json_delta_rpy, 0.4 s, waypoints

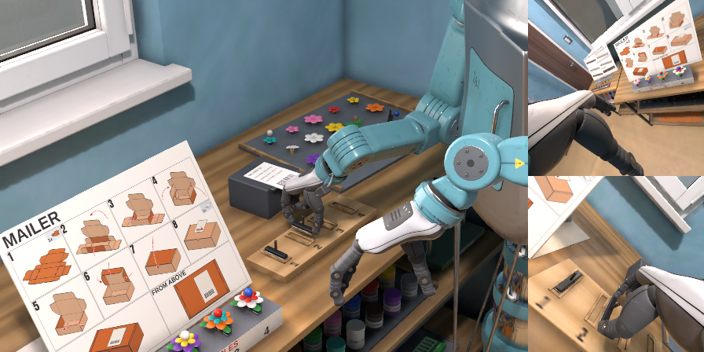R 425 -170 52, 0 0 -100, 67 -74 0, 31, tips 15 14 124, 15 77 125, 6 44 66. L 408 387 293, 0 1 -100, -99 12 0, 96, tips 15 12 123, 21 -106 124, 4 -106 125. Base. Camera 654 1257 971, -9 -87 -49, -99 13 -4

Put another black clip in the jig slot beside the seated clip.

{"right": {"position": {"x": 7.1, "y": 6.9, "z": -3.5}, "grip": 0.18, "thumb": {"thumb_x": 0.1, "thumb_y": 6.5, "thumb_z": -1.2}, "index": {"index_x": 0.5, "index_y": -5.6, "index_z": -0.6}, "middle": {"middle_x": 0.0, "middle_y": 0.0, "middle_z": -0.1}}, "base": {"forward": 0.1, "left": 0.1, "turn_left": 0.0}}
